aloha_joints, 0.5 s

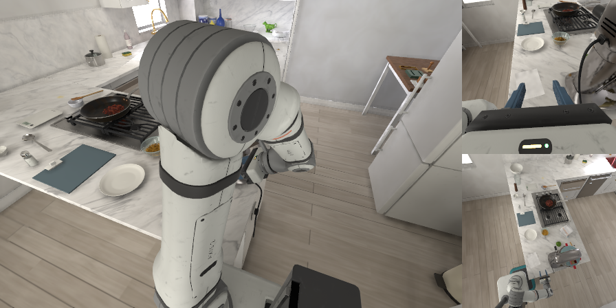R joints 114 7 132 53 75 39, 97 -339 271, 82 -6 -58, -7 -100 0, 56. Torso joints 608. Base. Head -70 42. Camera -48 72 731, 25 -70 -67, -94 -34 0
[1.987, 0.125, 2.308, 0.922, 1.311, 0.683, 0.51, 0.608, 0.000, 0.000, 0.000, -1.223, 0.734]

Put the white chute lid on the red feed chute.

[1.631, 0.038, 2.446, 1.141, 1.106, 0.746, 0.51, 0.608, 0.000, 0.000, 0.000, -1.220, 0.734]
